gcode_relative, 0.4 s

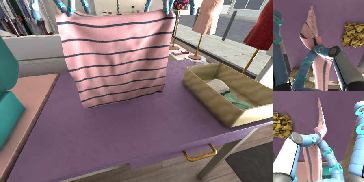R 580 -240 1166, -1 0 -100, -72 70 1, 0, tips 0 -6 120, 75 0 122, 0 6 120, -75 0 122. L 581 63 1168, 1 0 -100, 70 71 0, 0, tips 0 0 122, 75 0 122, 0 -12 121, -75 0 122. Base. Head -15 38. Camera 160 -22 1197, 76 -20 -62, -26 -97 0

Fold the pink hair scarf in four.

T1 G91 G1 X4.7 Y0.3 Z0.4
T2 G91 G1 X4.4 Y0.1 Z0.3
